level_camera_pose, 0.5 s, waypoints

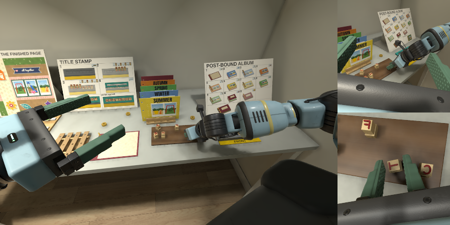R 100 487 432, -25 80 55, 91 0 42, 29. L -131 166 193, 65 7 76, 75 9 -65, 110. Base. Camera 1327, 0 64 77, 100 0 0
R525622358475580555591500542029 L467542298565507576575509435110 B500500500

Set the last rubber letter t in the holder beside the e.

R525622358475580555591500542010
